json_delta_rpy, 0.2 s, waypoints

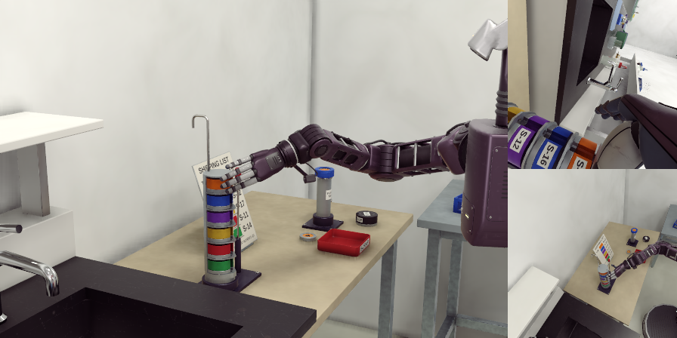R 603 -166 272, 86 -23 -46, 26 97 0, 81, tips 9 -16 101, 18 97 101, 3 101 103, -12 107 95, -32 103 72. Base. Camera 364 1293 678, 13 -96 -24, -99 -14 0

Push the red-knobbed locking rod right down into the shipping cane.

{"arm": {"position": {"x": -11.2, "y": 4.3, "z": -0.5}, "rotation": {"roll": 0.0, "pitch": 0.1, "yaw": 0.0}, "thumb": {"thumb_x": -0.1, "thumb_y": 0.2, "thumb_z": 0.5}, "index": {"index_x": 0.0, "index_y": 1.7, "index_z": -1.0}, "middle": {"middle_x": 0.1, "middle_y": -0.8, "middle_z": 0.2}, "ring": {"ring_x": -0.1, "ring_y": -0.9, "ring_z": 0.2}, "little": {"little_x": -0.7, "little_y": 1.2, "little_z": -2.8}}, "base": {"forward": 0.1, "left": -0.1, "turn_left": 0.0}}
